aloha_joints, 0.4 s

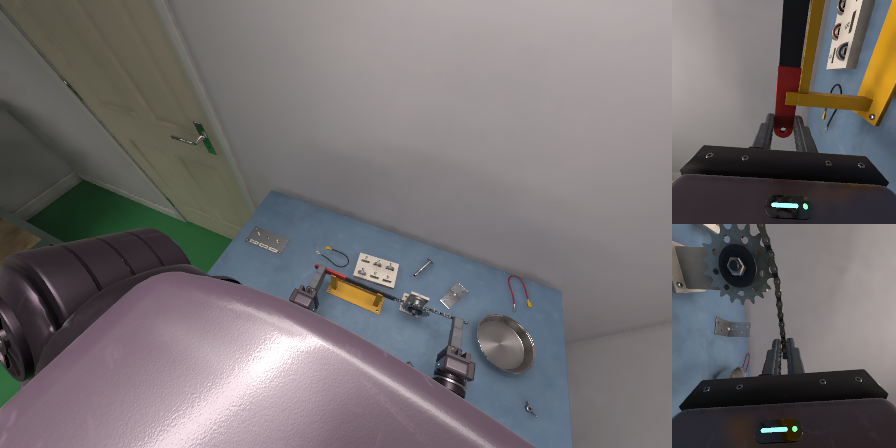R joints -37 12 -21 98 18 31 89, 388 -145 148, 99 14 0, -2 12 99, 8. L joints -39 12 -24 90 43 35 112, 339 224 113, 99 14 0, 0 0 -100, 27. Torso joints 944. Base. Camera 112 37 793, 48 29 -83, 52 -85 0
[-0.674, 0.215, -0.425, 1.565, 0.759, 0.614, 1.947, 0.25, -0.654, 0.213, -0.362, 1.711, 0.323, 0.537, 1.553, 0.07, 0.944, 0.000, 0.000, 0.000]

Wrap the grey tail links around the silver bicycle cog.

[-0.674, 0.213, -0.425, 1.565, 0.760, 0.614, 1.947, 0.00, -0.613, 0.129, -0.294, 1.569, 0.226, 0.620, 1.823, 0.00, 0.944, 0.000, 0.000, 0.000]
